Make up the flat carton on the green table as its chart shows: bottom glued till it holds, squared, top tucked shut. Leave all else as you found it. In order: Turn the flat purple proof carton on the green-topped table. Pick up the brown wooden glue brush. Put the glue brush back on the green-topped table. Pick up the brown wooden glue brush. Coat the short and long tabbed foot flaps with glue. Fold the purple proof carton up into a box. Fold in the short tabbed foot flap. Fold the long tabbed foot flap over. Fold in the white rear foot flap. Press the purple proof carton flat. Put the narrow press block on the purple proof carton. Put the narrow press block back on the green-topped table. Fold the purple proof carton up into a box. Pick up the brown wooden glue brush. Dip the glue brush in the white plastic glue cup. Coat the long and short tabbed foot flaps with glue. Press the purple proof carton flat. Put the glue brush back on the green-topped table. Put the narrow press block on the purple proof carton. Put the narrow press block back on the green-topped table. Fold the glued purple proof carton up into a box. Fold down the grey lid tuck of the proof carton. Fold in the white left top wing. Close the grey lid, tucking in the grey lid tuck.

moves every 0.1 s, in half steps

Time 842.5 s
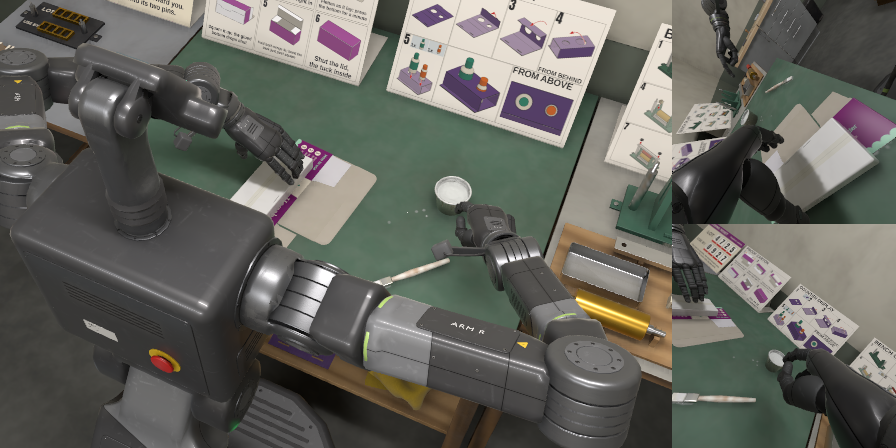C554 R565758424490597524508477597000t532578595i529610621m505540564r490538559l478537554e572679322 L475776483514597522415500552096t515512623i522395624m504394626r487393622l472396602e373718481

hold
hold
hold
hold
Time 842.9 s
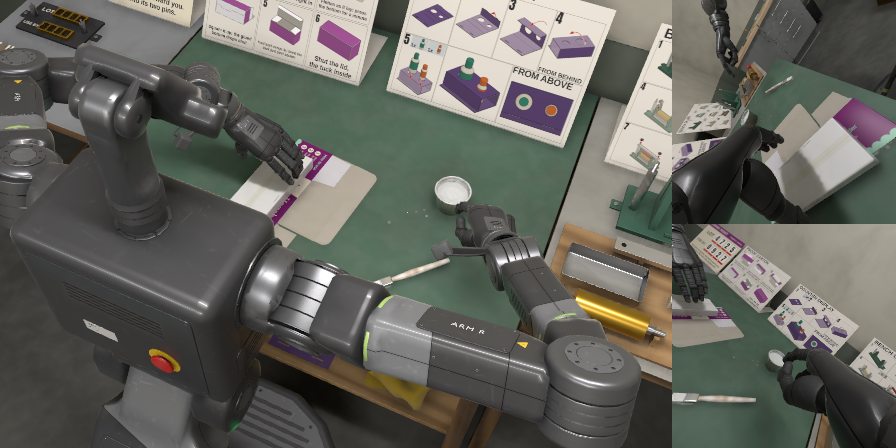C554 R565758424490597524508477597000t532578595i529610621m505540564r490538559l478537554e572679322 L475776483514597522415500552096t515512623i522395624m504394626r487393622l472396602e373718481

hold
hold
hold
hold
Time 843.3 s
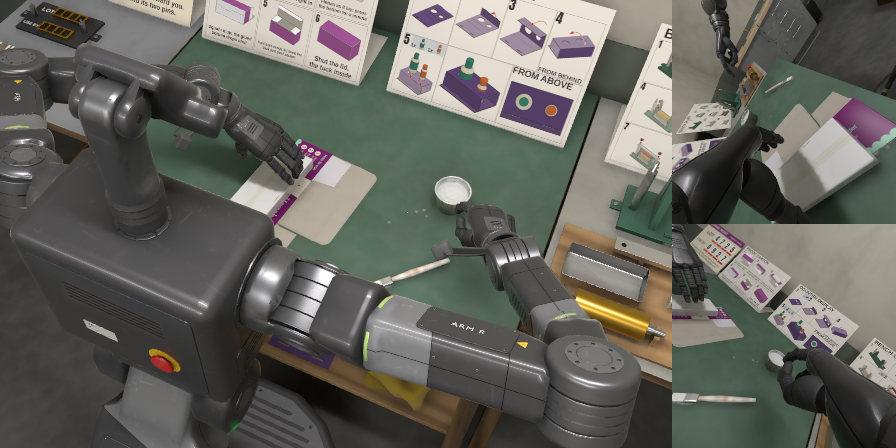C554 R565758424490597524508477597000t532578595i529610621m505540564r490538559l478537554e572679322 L475776483514597522415500552096t515512623i522395624m504394626r487393622l472396602e373718481

hold
hold
hold
hold
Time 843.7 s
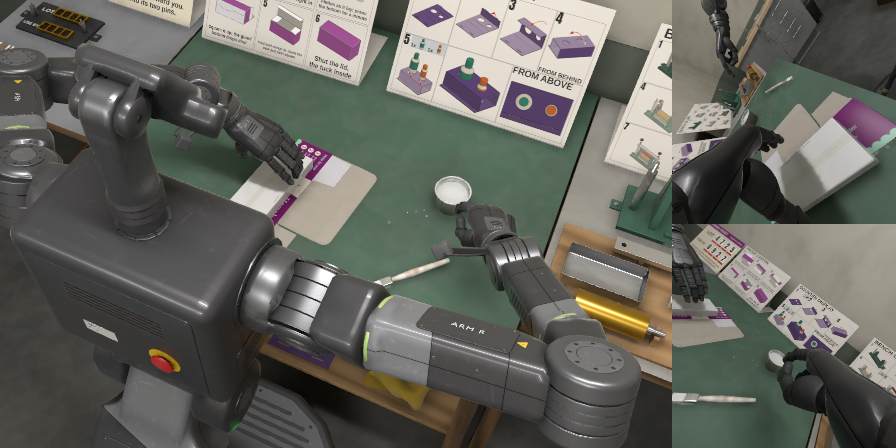C554 R565758424490597524508477597000t532578595i529610621m505540564r490538559l478537554e572679322 L475776483514597522415500552096t515512623i522395624m504394626r487393622l472396602e373718481

hold
hold
hold
hold
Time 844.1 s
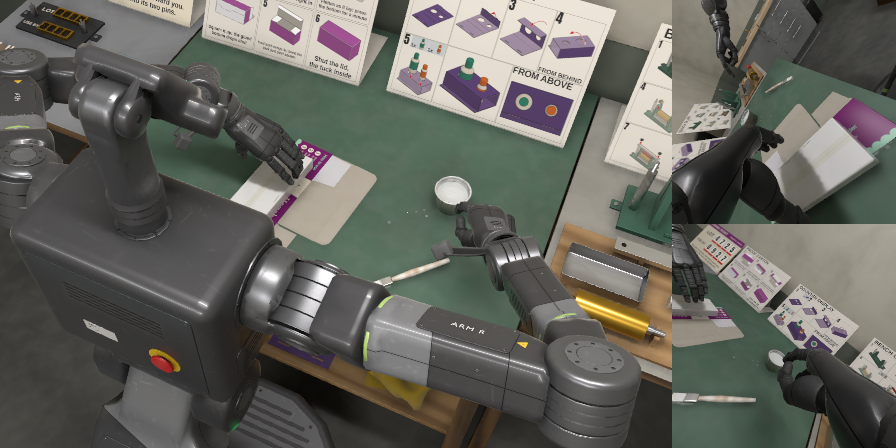C554 R565758424490597524508477597000t532578595i529610621m505540564r490538559l478537554e572679322 L475776483514597522415500552096t515512623i522395624m504394626r487393622l472396602e373718481

hold
hold
hold
hold
